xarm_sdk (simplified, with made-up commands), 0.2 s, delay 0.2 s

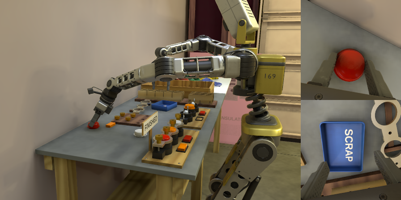R 497 -208 127, 0 0 -100, 100 -2 0, 79. L 698 249 27, 50 12 -86, 24 -97 0, 48. Base. Camera 65 1339 417, 30 -93 -22, -95 -31 0
right.set_servo_cartesian([496.8, -208.4, 126.8, 179.8, 0.0, 89.1])
right.set_gripper_position(610)
left.set_servo_cartesian([698.5, 249.1, 27.1, 179.9, -31.1, 13.8])
left.set_gripper_position(374)
base.move(0.0, 0.0, 0.0)

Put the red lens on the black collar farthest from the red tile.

right.set_servo_cartesian([496.8, -208.4, 126.8, 179.9, 0.0, 89.1])
left.set_servo_cartesian([673.3, 235.3, 68.8, 179.9, -31.0, 14.2])
left.set_gripper_position(351)
